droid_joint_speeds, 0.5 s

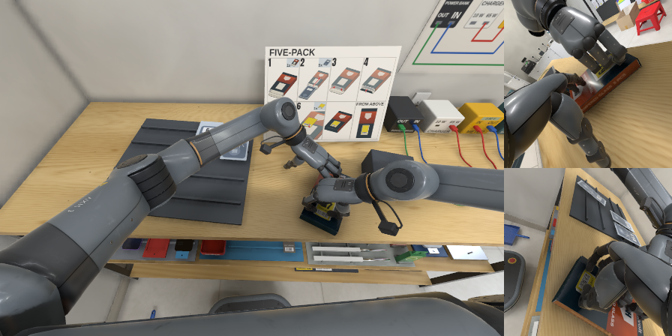R joints 7 108 -41 131 -63 22 132, 347 -210 28, -3 0 -100, 54 84 -1, 12, tips 17 26 108, 26 66 109, 6 44 75, -13 40 67. L joints 64 7 -60 53 -79 70 96, 467 -206 25, 2 -13 -99, 58 81 -10, 96, tips 17 28 115, 31 -121 115, 6 -119 116, -20 -122 112. Torso joints 637. Base. Head -4 53. Camera 124 -5 534, 60 -4 -80, -7 -100 0

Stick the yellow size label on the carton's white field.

[0.00, 0.00, 0.00, -0.01, 0.03, 0.00, -0.03, 0.88, 0.000, 0.000, 0.000, 0.000, 0.000, 0.000, 0.000, 0.000, 0.000, 0.000, 0.000, 0.000, -0.05, 0.05, 0.00, 0.10, -0.04, -0.10, -0.04, 0.00, 0.000, 0.000, 0.000, 0.000, 0.000, 0.000, 0.000, -0.007, -0.003, 0.000, 0.000, 0.000, 0.000, 0.000, 0.000, 0.000, 0.00, 0.00]
